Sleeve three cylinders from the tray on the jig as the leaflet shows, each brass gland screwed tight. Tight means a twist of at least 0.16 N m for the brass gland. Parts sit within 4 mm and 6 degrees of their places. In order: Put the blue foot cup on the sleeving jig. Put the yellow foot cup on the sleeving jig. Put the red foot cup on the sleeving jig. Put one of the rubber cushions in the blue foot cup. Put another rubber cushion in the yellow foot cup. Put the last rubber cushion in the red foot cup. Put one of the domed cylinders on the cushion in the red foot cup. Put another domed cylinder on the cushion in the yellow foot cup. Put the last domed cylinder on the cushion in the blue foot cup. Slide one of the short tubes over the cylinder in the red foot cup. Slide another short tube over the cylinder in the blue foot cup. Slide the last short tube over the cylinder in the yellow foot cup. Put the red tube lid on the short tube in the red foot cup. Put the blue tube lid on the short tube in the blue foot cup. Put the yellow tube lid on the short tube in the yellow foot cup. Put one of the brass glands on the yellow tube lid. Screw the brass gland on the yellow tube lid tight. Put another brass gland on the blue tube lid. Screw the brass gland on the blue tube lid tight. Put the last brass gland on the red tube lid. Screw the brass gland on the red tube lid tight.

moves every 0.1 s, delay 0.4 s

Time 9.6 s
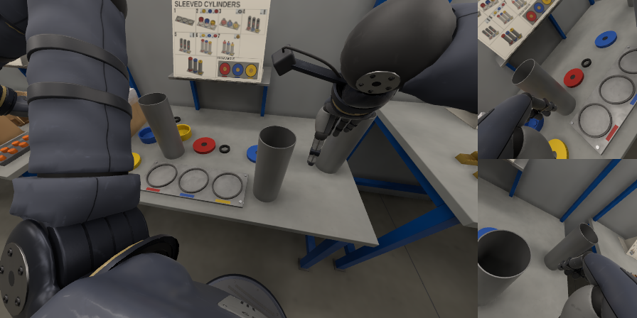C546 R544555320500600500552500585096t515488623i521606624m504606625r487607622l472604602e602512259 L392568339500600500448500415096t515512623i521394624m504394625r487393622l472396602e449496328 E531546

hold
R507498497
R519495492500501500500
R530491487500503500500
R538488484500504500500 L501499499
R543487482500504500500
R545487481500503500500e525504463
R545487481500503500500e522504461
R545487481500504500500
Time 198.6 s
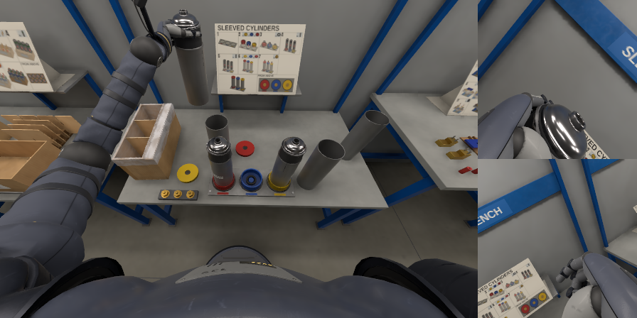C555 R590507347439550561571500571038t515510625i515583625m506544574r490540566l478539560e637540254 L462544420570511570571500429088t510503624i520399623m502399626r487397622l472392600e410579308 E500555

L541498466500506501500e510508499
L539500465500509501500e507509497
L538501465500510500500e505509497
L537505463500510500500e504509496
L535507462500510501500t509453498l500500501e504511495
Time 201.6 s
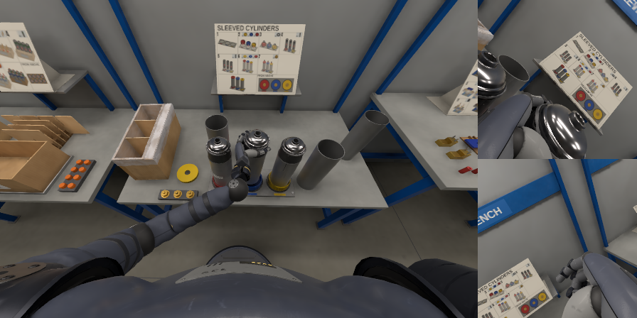C555 R590507347439550561571500571038t515510625i515583625m506544574r490540566l478539560e637540254 L519614356576510564564500423090t511504624i520399623m502399625r487398622l472393601e429624270 E500555

L499497499
hold
hold
L501497498
L502499498
L503500497
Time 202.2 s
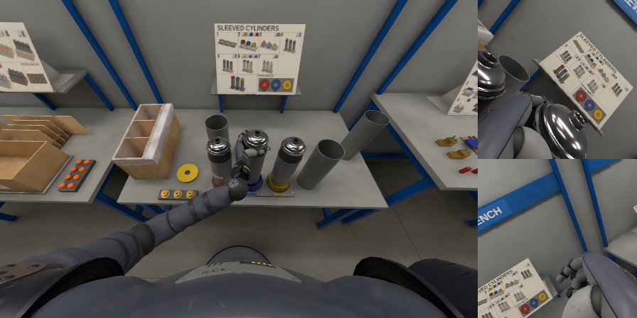C555 R590507347439550561571500571038t515510625i515583625m506544574r490540566l478539560e637540254 L519615356576510564564500423090t511504624i520399623m502399625r487398622l472393601e429624270 E500555

L503501496
L503501496
L503501497
L502501498
L501502498
L500502498
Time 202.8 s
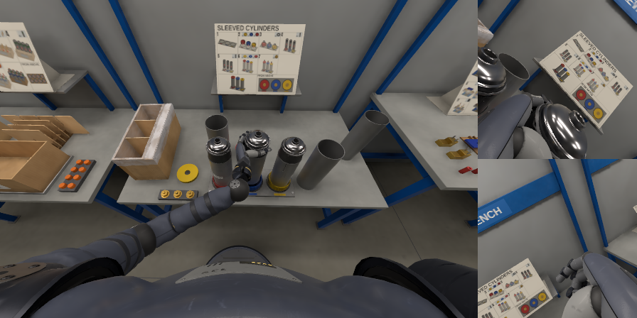C555 R590507347439550561571500571038t515510625i515583625m506544574r490540566l478539560e637540254 L520616355576510564564500423090t511504624i520399623m502399625r487398622l472393601e430624269 E500555

L499502498
L498502498
L497502499500500500500
L497502499
L497501498500500499500e497500500
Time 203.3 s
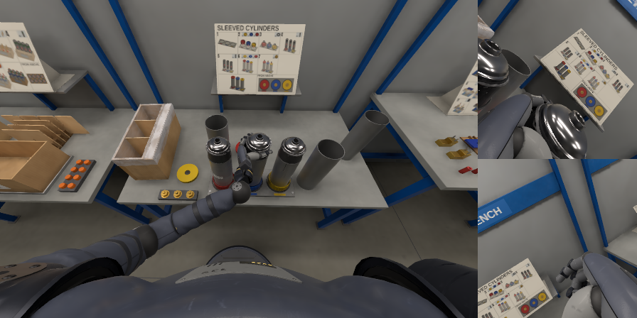C555 R590507347439550561571500571038t515510625i515583625m506544574r490540566l478539560e637540254 L521619355576510564564500423090t511504624i520399623m502399625r487398622l472393601e431625268 E500555

L496501498e496500500
L496502498500500499500t506452497i502529502m501511500r500505501l499502501e497500499
L497502498e498500499
L499502498e500500499
L500502499
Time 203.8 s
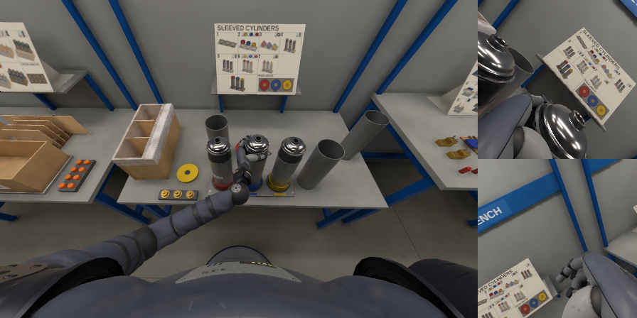C555 R590507347439550561571500571038t515510625i515583625m506544574r490540566l478539560e637540254 L520621355576509564564499423090t511504624i520399623m502399625r487398622l472393601e430625267 E500555

L500502499
L499502498
L500497499
Lm500512500r500506501l500500501
L500497500
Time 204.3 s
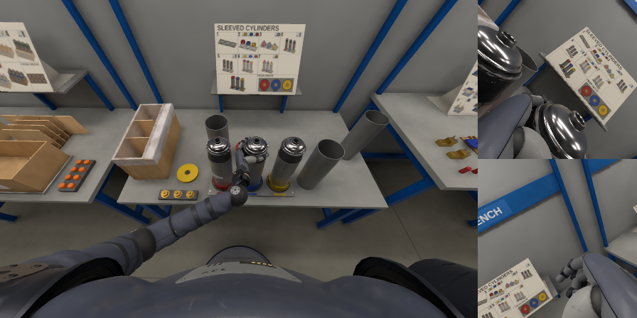C555 R590507347439550561571500571038t515510625i515583625m506544574r490540566l478539560e637540254 L519624355577508564564498423088t511502624i521399623m503399625r487398622l471394601e430625267 E500555

hold
Lt504453497l501506504
hold
L500499499t503463500i501523503m500509500r500505501l501504503
Lt501485502i500509502m500503500r500502500l500501501
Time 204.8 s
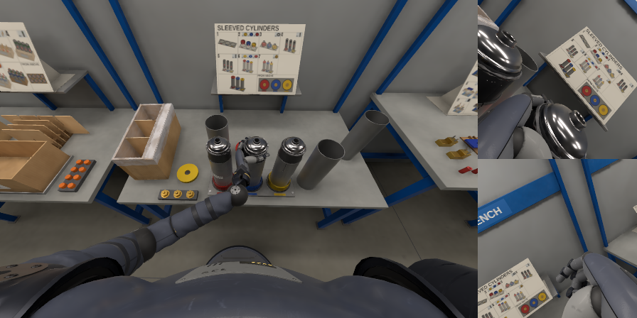C555 R590507347439550561571500571038t515510625i515583625m506544574r490540566l478539560e637540254 L519624355577508564564498423089t512503624i521399623m503399625r488397622l471392600e430625267 E500555

L500499498t500499500i500499500m500499500r500499500l500499499
L500499498500500499500t500499500i500499500m500498500r500498500
Lt501501500i501499500m500497500r500498500l501498499
Lt501503500i501499501m500497500r500497500l500495497
Lt503511498i500497501m501489496r500489495l501494495
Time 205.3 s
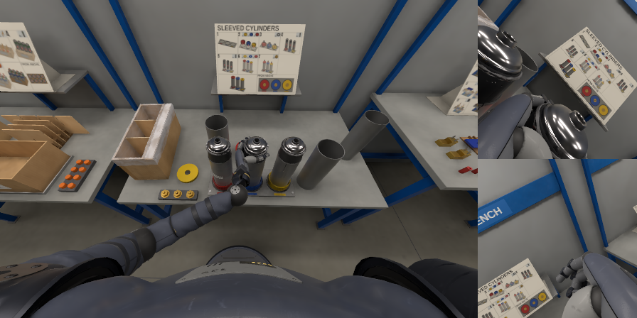C555 R590507347439550561571500571038t515510625i515583625m506544574r490540566l478539560e637540254 L519624355577508564564499423091t512505624i521399623m503399625r488398622l471393600e430625267 E500555

Lt504518492i500486494m501487492r500484491l499486486
Lt505519490i500485492m501485491r500484490l499490490
Lt504511493i500487492m501493495r500493495
Lt504503498i500497497m500499500r500501500l500501501
Lt503498501i500503501r500504502l501504504
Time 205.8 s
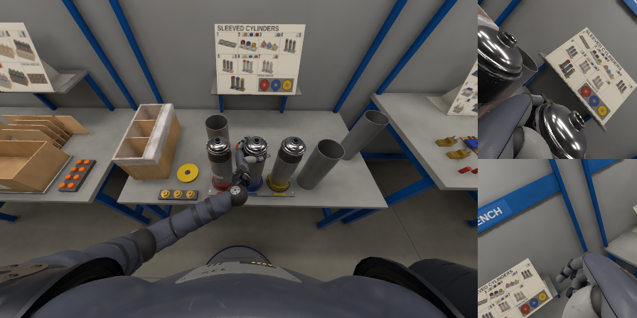C555 R590507347439550561571500571038t515510625i515583625m506544574r490540566l478539560e637540254 L519623355577507564564498423096t512510623i521391622m503393624r488392621l471388597e430625267 E500555

Li500505502r500503502l501504504
Lt496498500r500501501l501504504
L499499500t496499500i500502501l501503503
L496491497501500501500e499502494
L493481494e498503488
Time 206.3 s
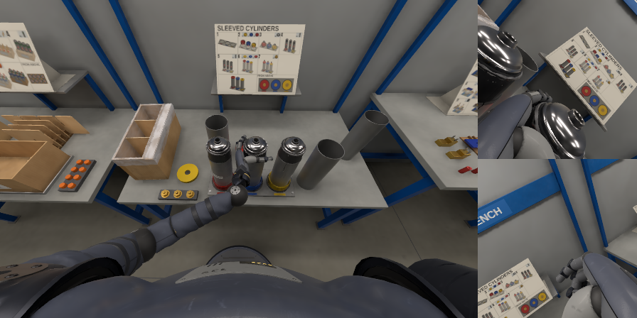C555 R590507347439550561571500571038t515510625i515583625m506544574r490540566l478539560e637540254 L519624355577508564564498423096t518527616i521379615m504381618r488380613l471379589e430625267 E500555

L493471493501500501500l500501501
L494462495
L497455498e499497512
L497452501e500494518
L488458509500504499500e486488522
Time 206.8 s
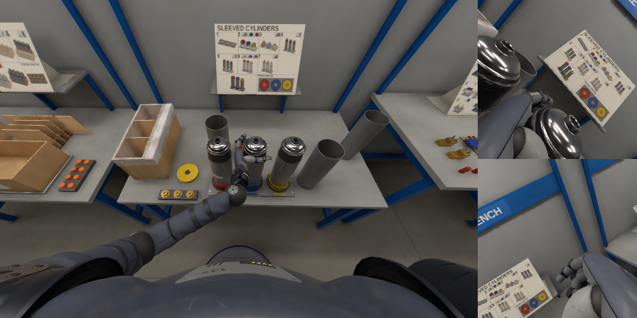C555 R590507347439550561571500571038t515510625i515583625m506544574r490540566l478539560e637540254 L517618353577508564564499423096t515524616i521382617m504382618r488381614l472384593e429626264 E500555

L475466518501509499500e466481524
L465474525502512499500e450473522
L460482529501514499500e444466519
L460491533501516499500e445461515
L461498536501517498500e451459512
